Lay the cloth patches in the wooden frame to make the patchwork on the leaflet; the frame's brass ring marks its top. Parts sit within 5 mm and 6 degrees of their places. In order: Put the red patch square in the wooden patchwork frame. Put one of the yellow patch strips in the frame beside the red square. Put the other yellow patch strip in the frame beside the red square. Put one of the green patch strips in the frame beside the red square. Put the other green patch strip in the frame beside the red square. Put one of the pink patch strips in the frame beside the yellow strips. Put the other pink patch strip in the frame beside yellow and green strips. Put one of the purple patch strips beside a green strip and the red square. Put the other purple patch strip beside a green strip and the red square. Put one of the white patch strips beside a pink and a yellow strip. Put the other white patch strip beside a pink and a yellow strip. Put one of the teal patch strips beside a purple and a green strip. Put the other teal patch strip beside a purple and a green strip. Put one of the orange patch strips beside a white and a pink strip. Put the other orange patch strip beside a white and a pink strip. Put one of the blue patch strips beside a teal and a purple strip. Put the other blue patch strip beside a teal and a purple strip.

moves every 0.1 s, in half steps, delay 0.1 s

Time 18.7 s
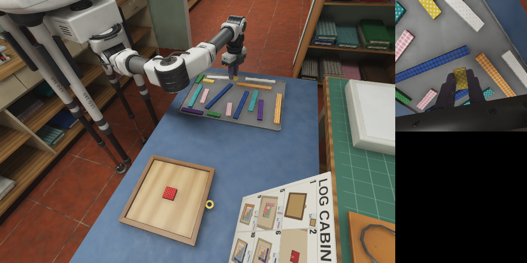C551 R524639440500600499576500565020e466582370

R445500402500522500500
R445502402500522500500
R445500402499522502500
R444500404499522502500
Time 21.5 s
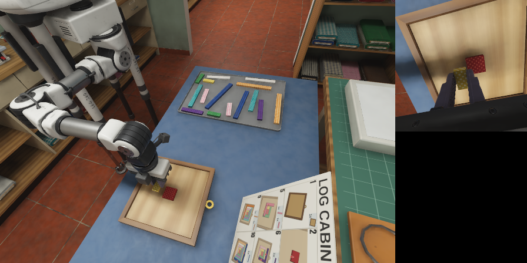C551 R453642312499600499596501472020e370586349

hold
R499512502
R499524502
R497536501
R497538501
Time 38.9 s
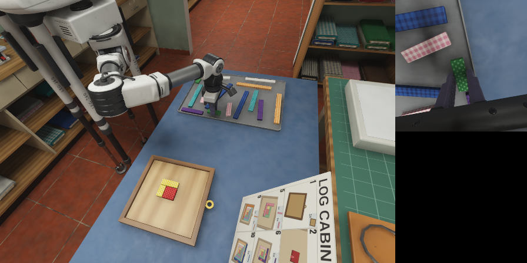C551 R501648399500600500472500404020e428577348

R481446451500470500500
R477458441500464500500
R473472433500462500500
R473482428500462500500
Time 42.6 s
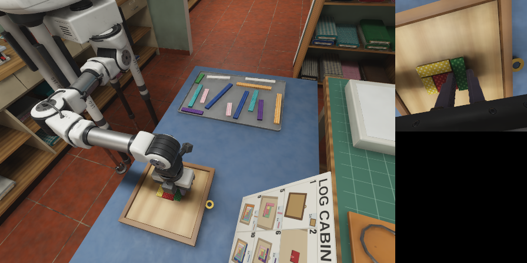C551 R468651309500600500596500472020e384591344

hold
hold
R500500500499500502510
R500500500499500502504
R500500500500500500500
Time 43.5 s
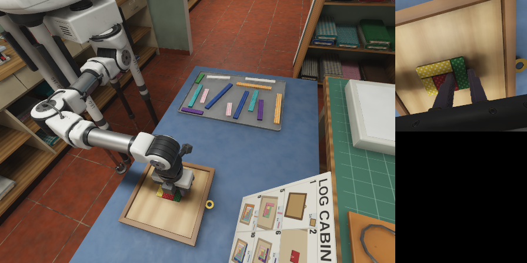C551 R468652309499600499596501472024e384591344

hold
R501484503500500500504
R502468512
R505456536
R506456565500502500500
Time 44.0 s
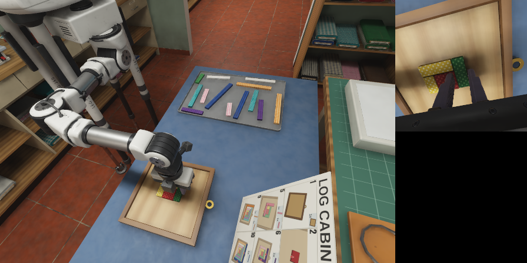C551 R469646313499600499596501472028e383588345

R509464590
R511478604500502500500
R514490609502502501500e497496501
R514496609502504501500e504498500
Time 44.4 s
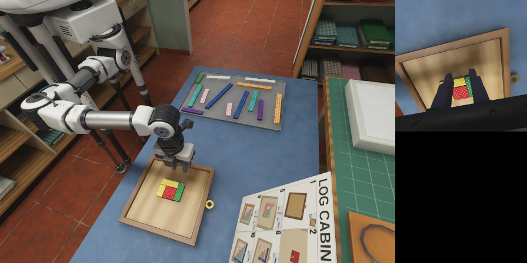C551 R471641333500600499595500470028e381584346

R513500611e507498499
R513500611500502500500e514496497
R514500609500502500500
R514500609502504501500
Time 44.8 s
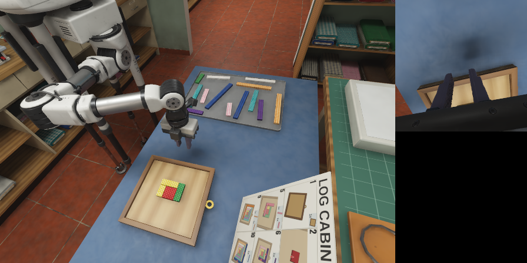C551 R473640356500600499595500468028e383583345

R513500611
R511502610502502501500
R512502609500502500500
R514500609500504500500
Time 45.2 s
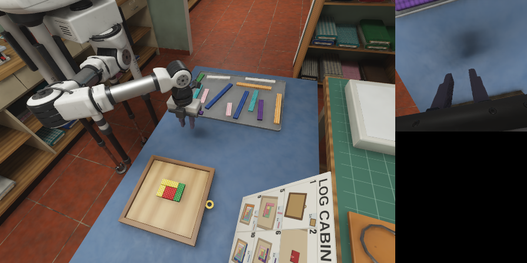C551 R476641377499600499594500466028e393581344

R514500609
R514500609502502501500
R514500609502502501500
R514500609500504500500
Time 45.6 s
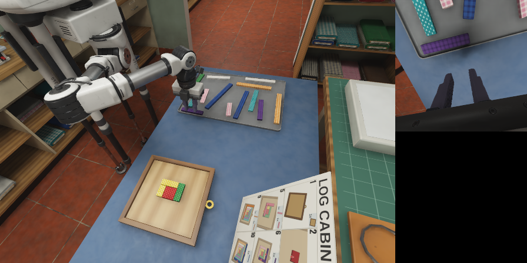C551 R478640400499600499593501464028e410578344

R514500609e604492516
R514500609503502499500
R514500609503502499500
R514500609
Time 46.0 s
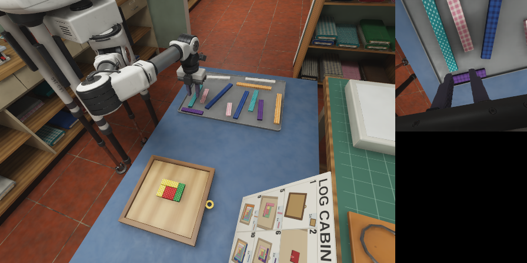C551 R481640423499600499593500462028e433575350

R513500611500502500500
R514500609500504500500
R514502609
R512504609503502499500
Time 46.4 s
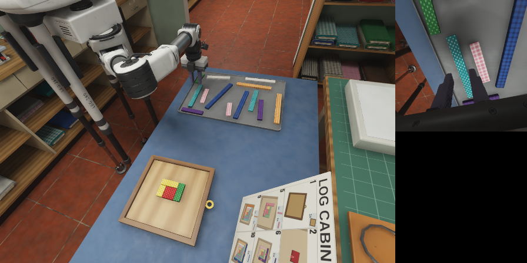C551 R484641449499600499592500460028e457571364

R511508604503502499500
R512512593500504500500
R509516568
R505518541
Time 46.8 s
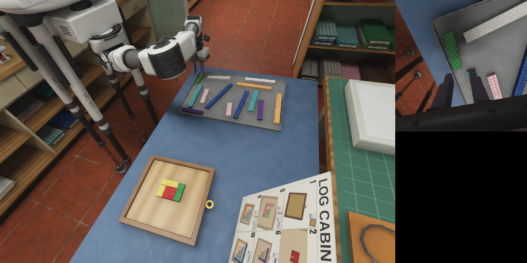C551 R486643467499600499591500459028e473571380

R503512519503500499500
hold
hold
hold
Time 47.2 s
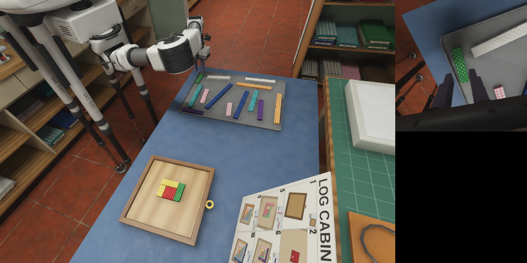C551 R486645471500600499591500458028e474572382

hold
R498512499e503512499
R498524499e505522498
R498538499e506522500
R500544500
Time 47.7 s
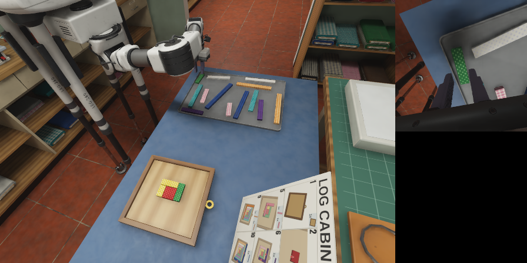C551 R486648471500600500591500458028e475575382

R500540500
R500526500
R500512500
hold
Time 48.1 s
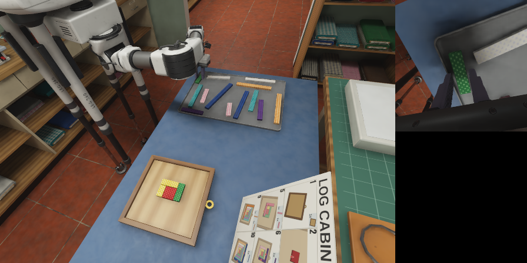C551 R486655471500600499591500459028e476578382

hold
R500502500500500500472
hold
hold
R500502500
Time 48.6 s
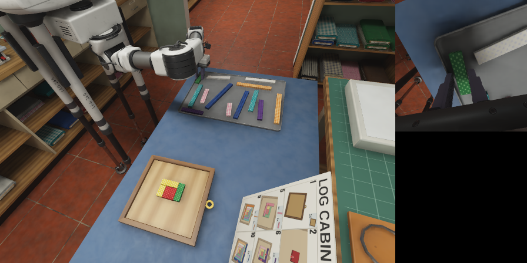C551 R486655471500600500591500459020e476578382

hold
hold
R500494500
R501478498
R497456486500504500500
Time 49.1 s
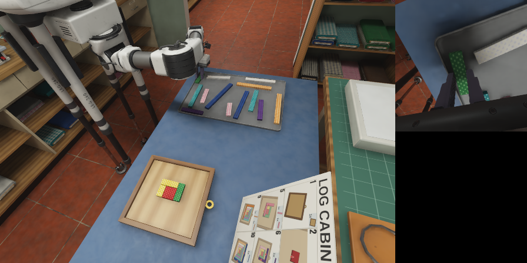C551 R486652470500600500591500458020e476577382

R493438465500512500500
R488438439500518500500
R485450414500524500500
R483468400500526500500
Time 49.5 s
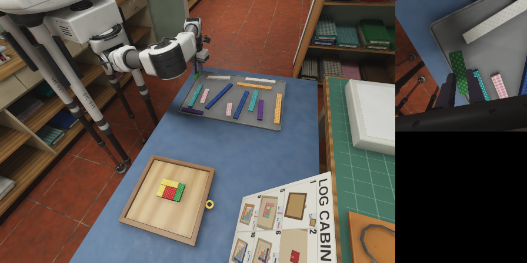C551 R484641459500600500585500448020e464570371

R481482393499526502500
R480492390499526502500
R480498390497526501500
R482500391498526499500
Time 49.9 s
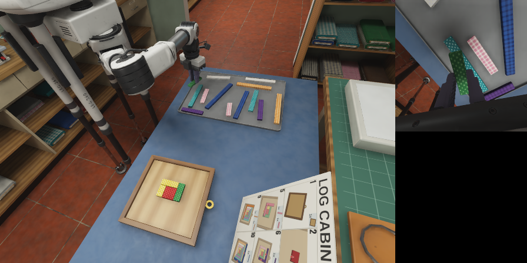C551 R480639433500600500572500431020e441570355

R482500391498526499500
R480500390500526500500
R479500392499526502500
R481500393499528502500
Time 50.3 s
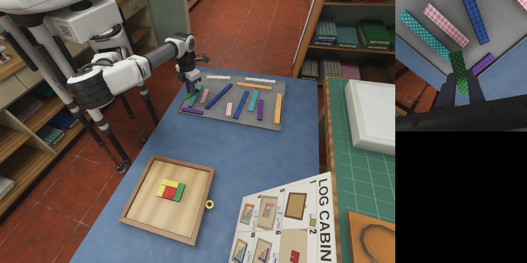C551 R476639413500600500560500420020e415572346

R481500393500528500500e392518488
R482500391498526499500
R482500391498526499500
R482500391499526502500
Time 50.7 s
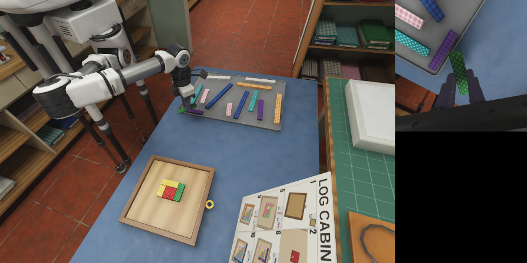C551 R473639390500600500543500410020e394575345

R480500390500526500500
R480498390498526499500
R482498391498526499500
R484500392500526500500
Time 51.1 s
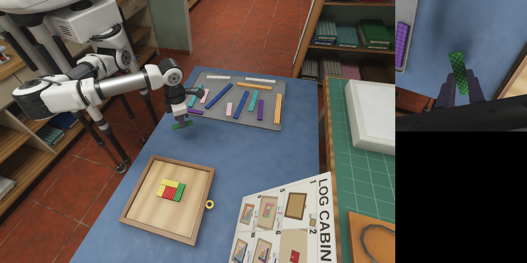C551 R468638367500600500525500403020e380576347

R482500391500526500500
R482500391497526501500
R482498391497526501500
R482500391500526500500
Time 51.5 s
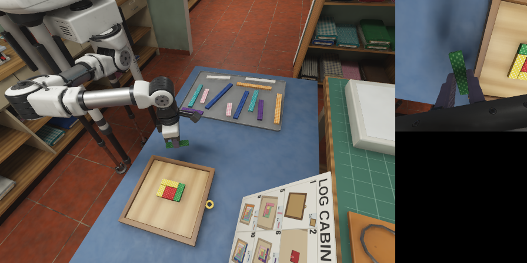C551 R465638344499600500506500400020e374577349

R482500391500526500500
R482500391498526499500
R482500391498528499500
R482504396498526499500
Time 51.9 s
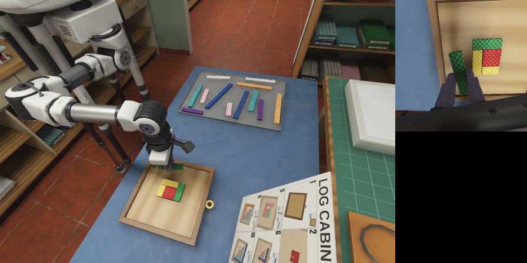C551 R460639318500600501483501401020e374579348

R484506401498524499500
R488510417498518499500
R491514442498512499500
R496512468
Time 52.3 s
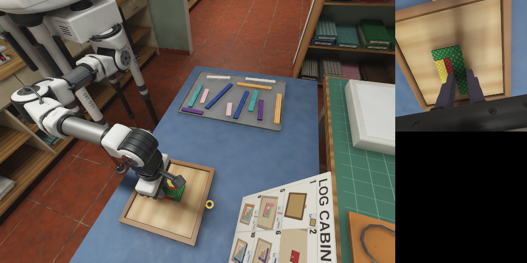C551 R458641303500600500472500404020e378581347

hold
hold
R502500501
hold
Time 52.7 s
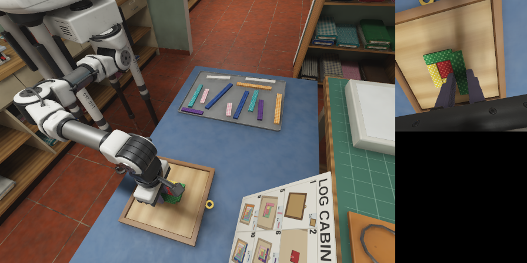C551 R458642302500600500472500404020e378581347

R500506500
R498516499
R499528497502500501500
R499536497
R499534497
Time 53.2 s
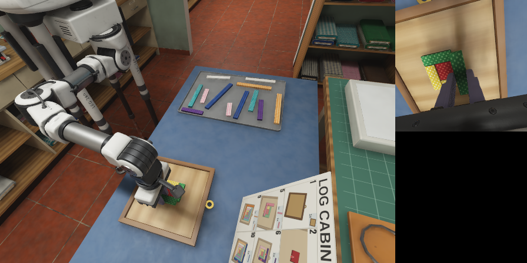C551 R457646301500600501472500404020e379584346

R498524499
R499516502
R501514503
R501510503
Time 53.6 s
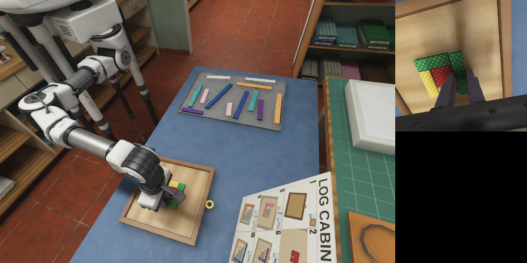C551 R457651301500600500472500404020e378586346

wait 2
R500500500
hold
R500500500500500500510
R500500500500500500504
hold
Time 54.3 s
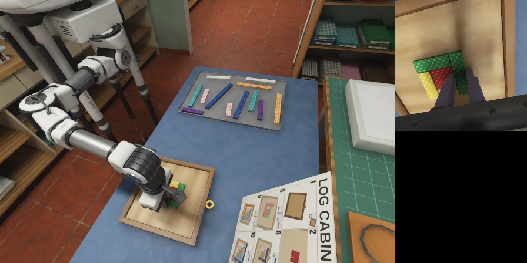C551 R457652302500600500472500404020e378586346

hold
hold
hold
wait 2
R501484503500500500508
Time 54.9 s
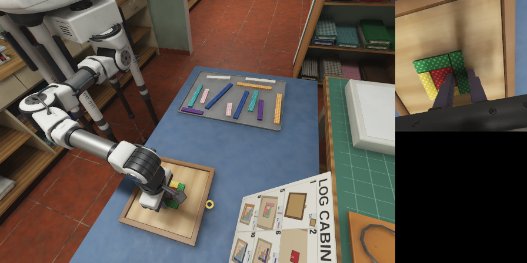C551 R457652302500600500472500404024e378586346

R505468509500498500500
R518456531499488502500
R530458553499476502500e506482500
R542466571500466500500
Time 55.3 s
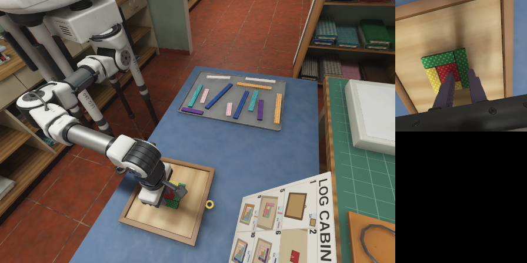C551 R461644308499600500481500402032e379582346

R546478577500464500500
R549488581500462500500
R548494582502462501500
R548498582502462501500
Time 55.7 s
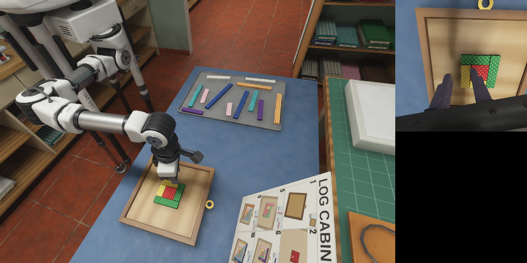C551 R470641322499600499504499400032e383580346

R548500582500462500500
R550500583500462500500
R550500583500462500500
R548500582502462501500
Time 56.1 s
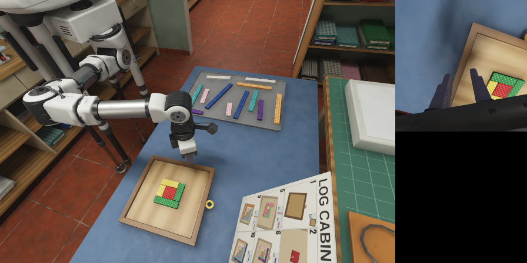C551 R480640340499600499532499405032e391579344

R548500582502462501500
R548500582501462498500
R549500581501462498500
R549500581500462500500
